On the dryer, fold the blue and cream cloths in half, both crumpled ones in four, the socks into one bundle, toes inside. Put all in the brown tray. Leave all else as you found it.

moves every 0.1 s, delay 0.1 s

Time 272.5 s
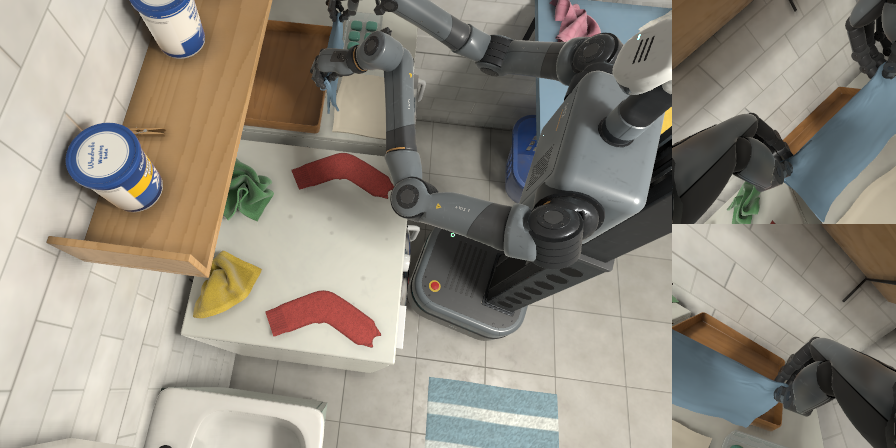C570 R502755495483598505406483530002t517540622i525559625m506559625r487551621e608753461 L495755446484599505594517469000t517457621i525440626m506441626r487450621e543736349

L500500499
Re499502501 Le499501499
Re498504501 Le498504500
Re497505502 Le498506500
R500500500e497505502 Le498506501
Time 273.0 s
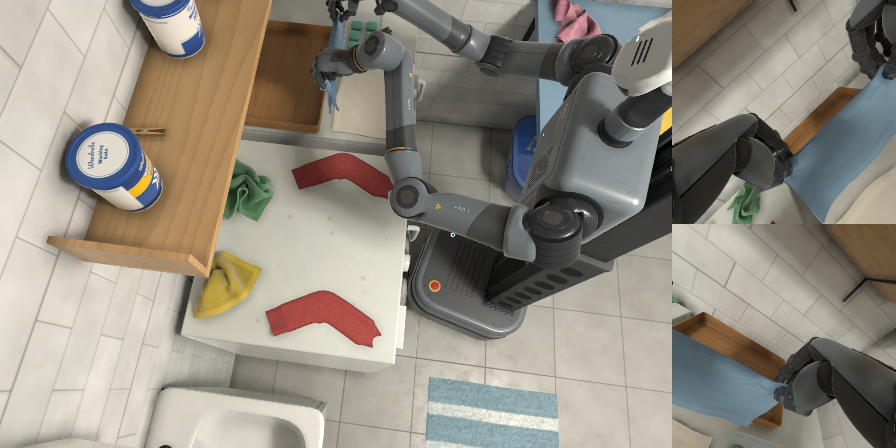C570 R502755495483598505406483530002t517540622i525559625m506559625r487551621e607754461 L495755446484599505594517469000t517457621i525440626m506441626r487450621e543737349

Re496506502 Le498507501
Re495507503 Le498508501
R501500500e495509503 L500499499e497509502
Re494509503 Le497509503
Re494509503 Le498510503
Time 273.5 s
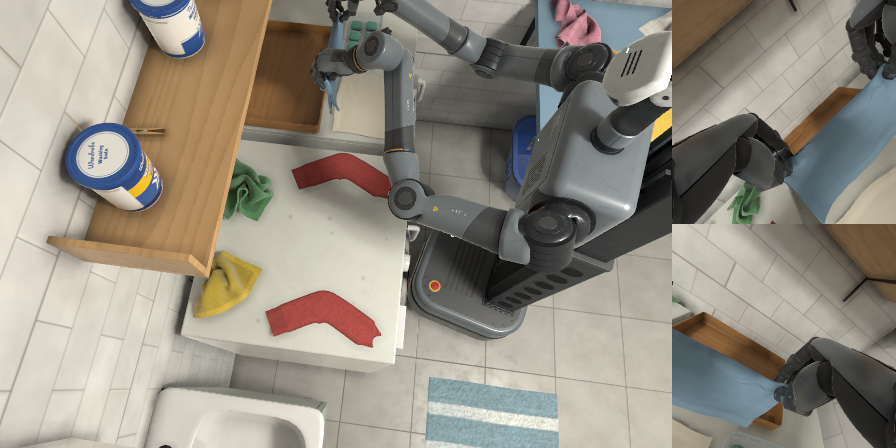C570 R502755495483598505406483530002t517540622i525559625m506559625r487551621e605758463 L495755446484599505594517469000t517457621i525440626m506441626r487450621e542741350

R501499500e494509503 L500500499e498510503
Re493509503 Le498510503
Re493509503 Le498510503
R500500500e493509503 Le498510504
Re493509503 Le498510504
